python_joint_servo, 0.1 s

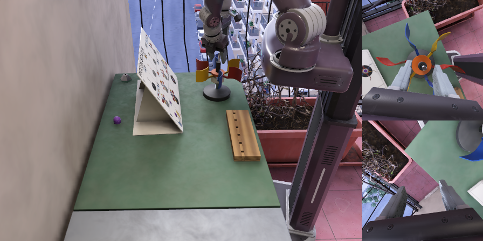R joints 28 28 33 107 1 12 -9, 341 -339 161, 0 1 -100, 35 94 1, 70. L joints -37 41 13 110 76 24 35, 321 -117 183, -12 -40 -91, -95 32 -1, 46. Torso joints 832. Base. Camera 165 1091 781, 20 -77 -61, -97 -25 -1
right.servo_j([0.493, 0.480, 0.582, 1.871, 0.023, 0.214, -0.159])
right.gripper.move(0.070)
left.servo_j([-0.645, 0.719, 0.232, 1.925, 1.326, 0.415, 0.618])
left.gripper.move(0.046)
torso.move(0.832)
base.move(0.000, 0.000, 0.000)

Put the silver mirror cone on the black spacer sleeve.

right.servo_j([0.492, 0.481, 0.582, 1.871, 0.021, 0.214, -0.156])
left.servo_j([-0.590, 0.675, 0.212, 1.975, 1.246, 0.434, 0.646])
